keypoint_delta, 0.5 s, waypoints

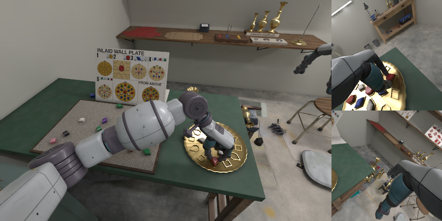R 552 294 500, 0 100 0, -11 0 99, 119, tips 21 -13 152, 30 130 154, 6 130 155. L 197 543 328, 1 100 -6, -97 2 25, 8, tips 22 -38 154, 24 -78 155, 9 -55 81. Base. Camera 1434, 0 67 74, 100 0 0

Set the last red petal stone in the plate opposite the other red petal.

R500500500t500500500 L500503500495499502504499500t500501500i500499500m500500499 B500500500
